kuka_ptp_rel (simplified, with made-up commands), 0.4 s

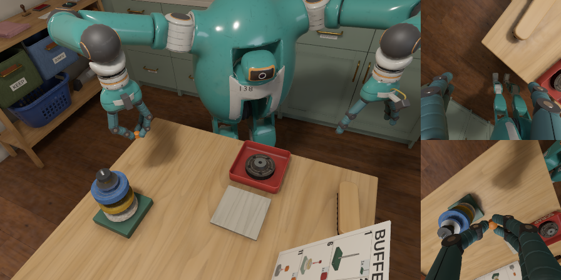R joints 100 100 -75 107 -69 98 97, 371 -406 221, 0 1 -100, -39 92 1, 5, tips 0 -11 145, 12 10 146, -12 12 147. L joints 88 63 -61 104 -82 99 -29, 444 199 151, 1 0 -100, 0 -100 0, 126, tips 0 75 145, 12 -74 147, -12 -74 147. Torso joints 486. Base. Camera 919 -295 690, -70 10 -71, 21 97 -8

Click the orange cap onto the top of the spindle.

R: PTP_REL {A1 3.79, A2 -6.28, A3 -6.07, A4 -22.40, A5 -3.88, A6 2.20, A7 -11.43}
R: GRIP(0.0)
L: PTP_REL {A1 0.56, A2 0.45, A3 0.39, A4 0.52, A5 0.22, A6 0.25, A7 0.33}
SET_torso({t1 -2.2})
